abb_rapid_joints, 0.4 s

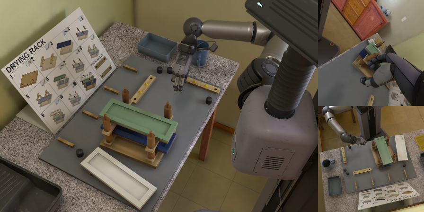R joints 110 117 70 121 -63 -78 -70, 289 -320 181, 1 2 -100, 29 96 2, 37, tips 12 14 104, 20 64 105, 5 64 106, -8 34 56. Torso joints 778. Base. Camera 256 550 1055, 9 -65 -75, -99 -14 1
MoveAbsJ [110.1,116.6,69.6,121.3,-63.4,-78.1,-69.8], vmax, fine, tool0;
g_MoveTo 37.1;
Set_thumb [12.3,14.2,104.4];
Set_index [19.6,63.9,105.4];
Set_middle [5.2,63.8,105.6];
Set_ring [-8.2,33.6,55.6];
Set_torso [777.6];
Set_base [0.0,0.0,0.0];

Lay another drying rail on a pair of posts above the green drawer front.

MoveAbsJ [108.5,121.1,64.1,103.3,-64.0,-82.0,-91.5], vmax, fine, tool0;
g_MoveTo 36.9;
Set_thumb [12.5,13.7,104.4];
Set_index [19.6,64.0,105.3];
Set_middle [5.1,63.8,105.7];
Set_ring [-8.2,33.6,55.7];
